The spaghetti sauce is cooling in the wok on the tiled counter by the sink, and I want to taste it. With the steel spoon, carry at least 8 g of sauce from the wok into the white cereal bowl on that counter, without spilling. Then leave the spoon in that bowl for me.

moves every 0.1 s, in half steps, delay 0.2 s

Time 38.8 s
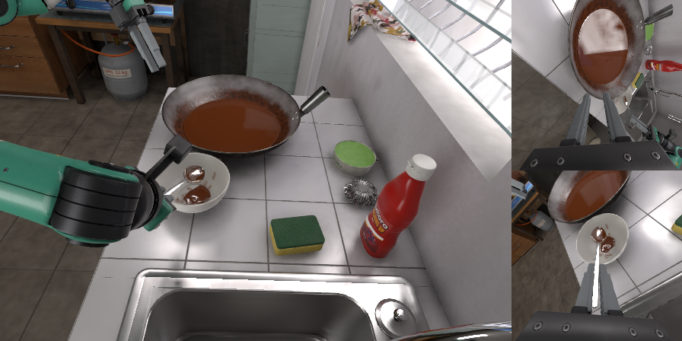C545 R468603333507574567581535453009e408549308 L449587418547579460569439461024e378550403

R516498544499492440500
R525492582498496466500
R535488616
R541488640
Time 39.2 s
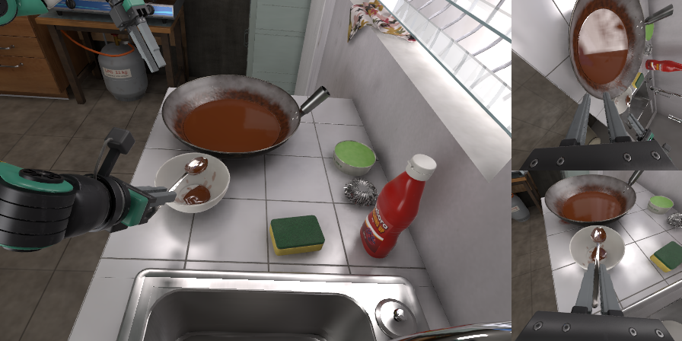C545 R470604337529567568591504458009e397551311 L448587418547579460569439461024e378550403

R544490654500500498500
R544490660496500502500
R544490662490500506500
R544488664484500508500
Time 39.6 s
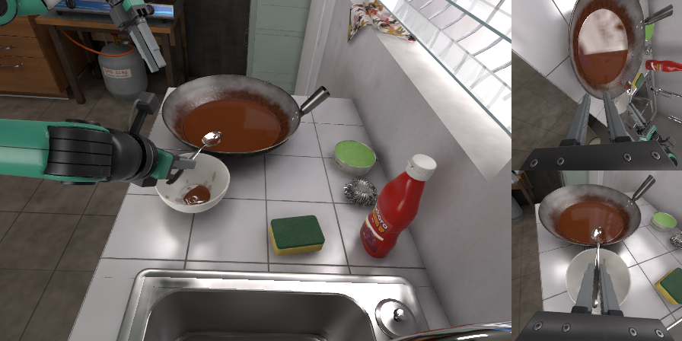C545 R476602358531567567591500458009e397551313 L449587418547579460569439461024e377550403

R544488660480500510500
R541494644476500512500
R533498620476502512500
R521500580482502510500
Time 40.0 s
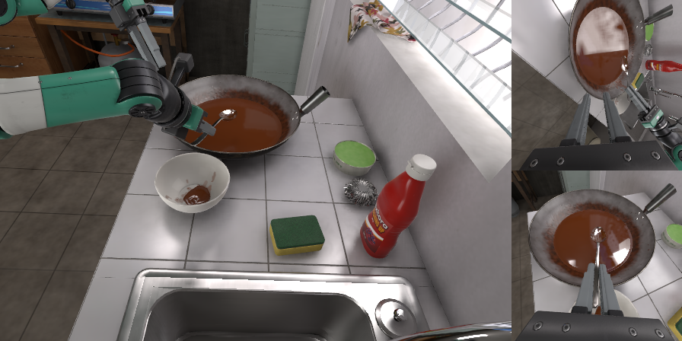C545 R483601383528574561591499459009e409549319 L449587418547579460569439461024e377550403

hold
R504498516
hold
hold
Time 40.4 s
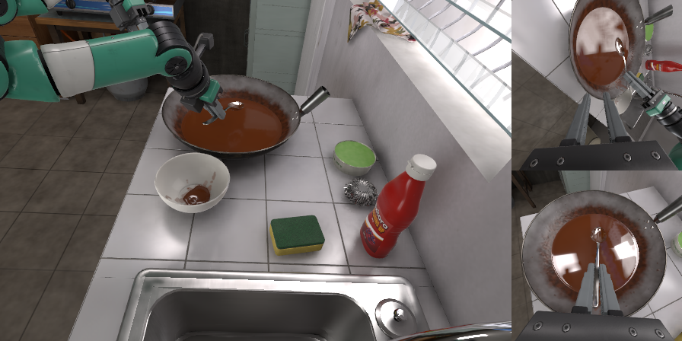C545 R486601395525581553591500458009e421543330 L449587418547579460569439461024e377550403

hold
R502532508504498498500
R506562516508498496500
R508588518510498496500
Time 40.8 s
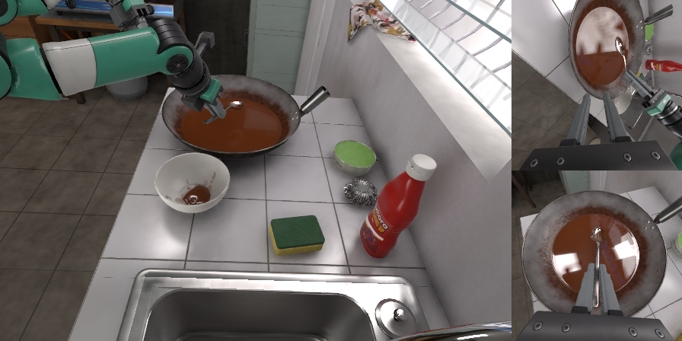C545 R487602396525581553591500458009e421543330 L449587418547579460569439461024e378550403

R508594514508500496500
R506574506506500496500
R502548500504502496500
hold
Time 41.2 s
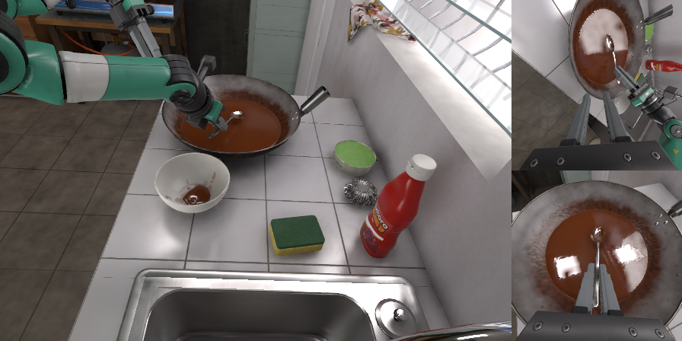C545 R488616399525578558591501459009e426540334 L449587418547579460569439461024e377550403

R500504498504502498500
R502468502514500494500
R502432502524500488500
R500418500528500486500
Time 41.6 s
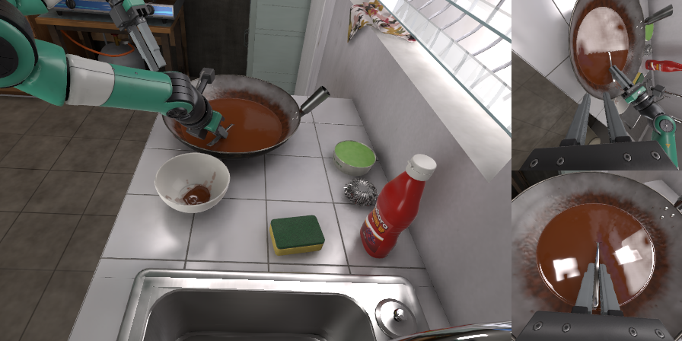C545 R488617399527576560591500459009e426540333 L449587418547579460569439461024e378550403

R498422500528500486500
R498444500524498490500
R500464500518498492500
R500482500
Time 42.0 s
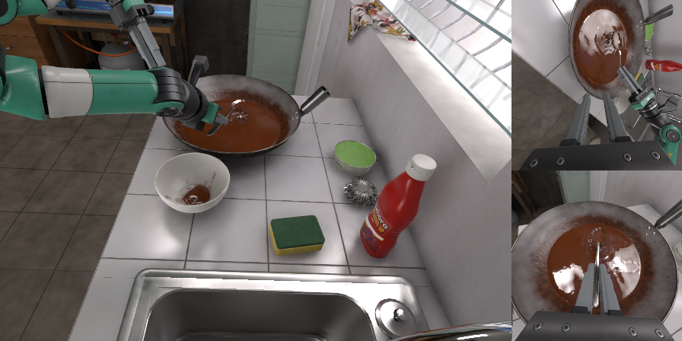C545 R488607399532566569591500458009e420544328 L449587418547579460569439461024e378550403

hold
hold
hold
hold
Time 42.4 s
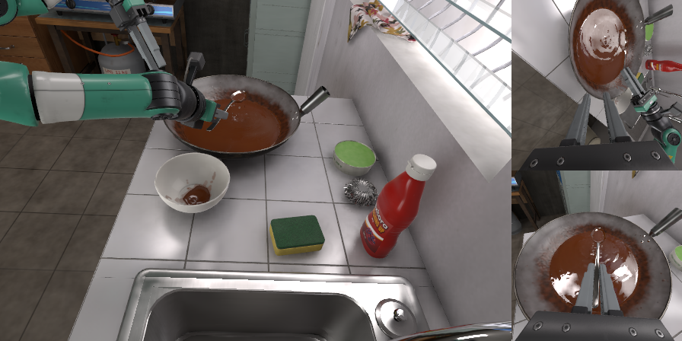C545 R488603399533561573591500459009e417546326 L449587418547579460569439461024e378550403

hold
hold
hold
hold
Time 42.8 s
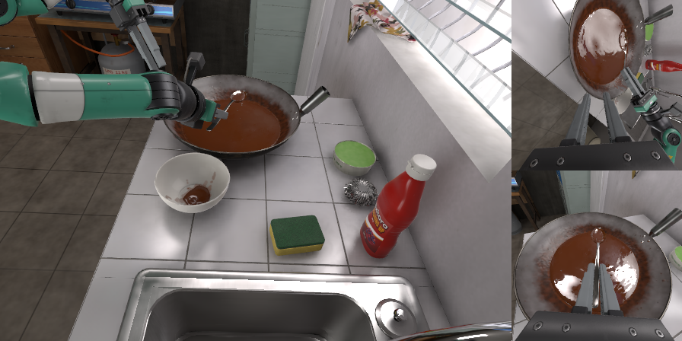C545 R488603399533560573591500459009e417546326 L449587418547579460569439461024e378550403

hold
hold
hold
hold
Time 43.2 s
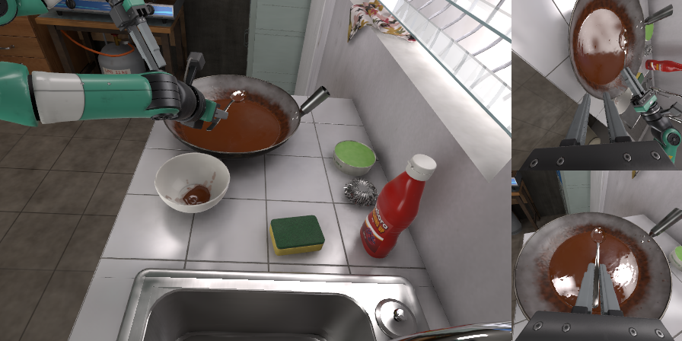C545 R488603399533560573591500459009e417546326 L449587418547579460569439461024e378550403

hold
hold
R500502500
hold
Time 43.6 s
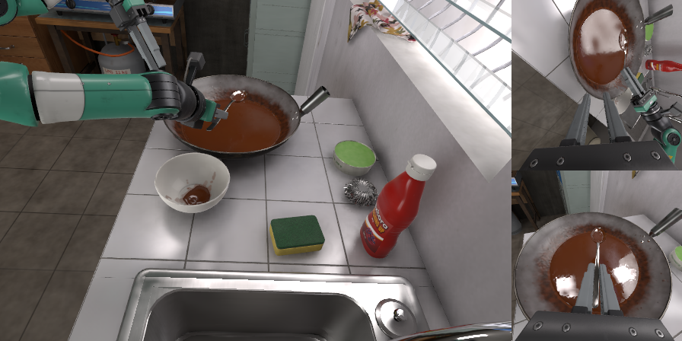C545 R488603399533560573591500459009e417546326 L449587418547579460569439461024e378550403

R500502496
R494500480
R488500458
R477500420
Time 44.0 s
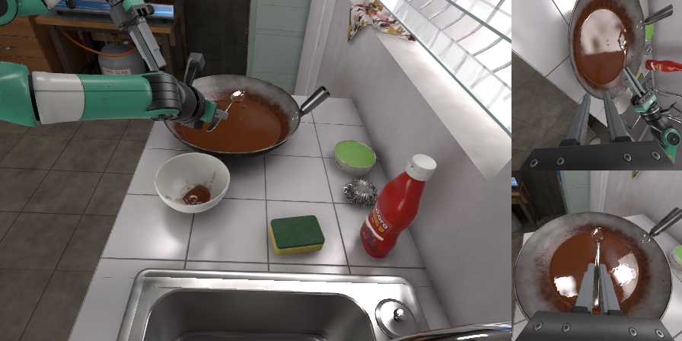C545 R488604398533560573591500459009e417546326 L449587418547579460569439461024e378550403

R467498386
R459498358498500502500
R454496344496500502500
R452496337494500502500
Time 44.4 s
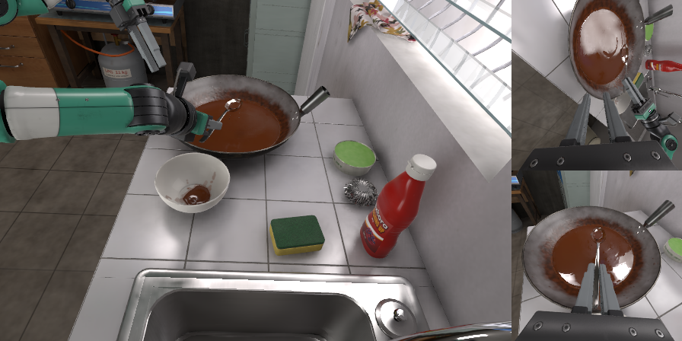C545 R484603386533561573591500459009e412548320 L449587418547579460569439461024e378550403

R450496333494500502500
R450498333492500504500
R452500337492500504500
R455506354492500504500
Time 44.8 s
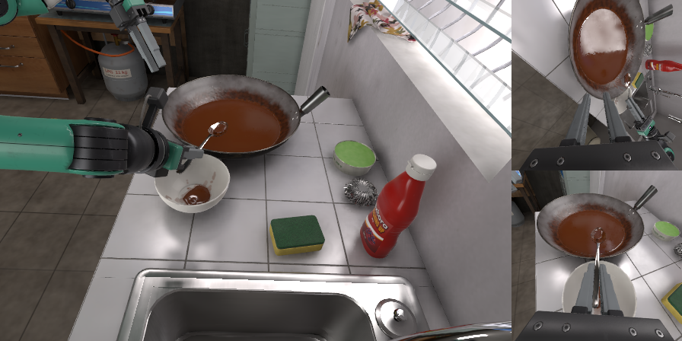C545 R477603360532563571591500459009e400551313 L448587418547579460569439461024e378550403

R461512376
R473516412500500502500
R483518444
R492514472502502506500
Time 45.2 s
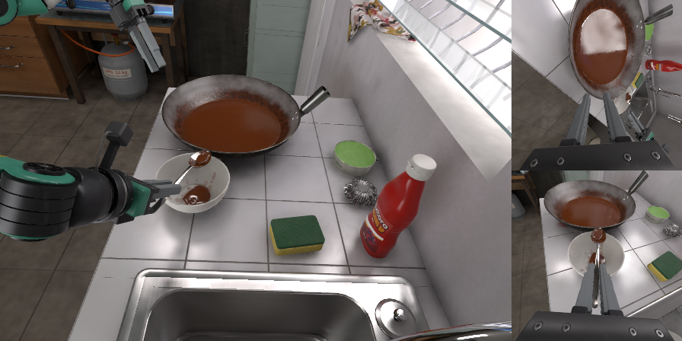C545 R470604337531566569591500459009e395551312 L449587418547579460569439461024e378550403

R496508488502502516500
R498500498502504538500
R500494502499506562500
R502490504499512580500
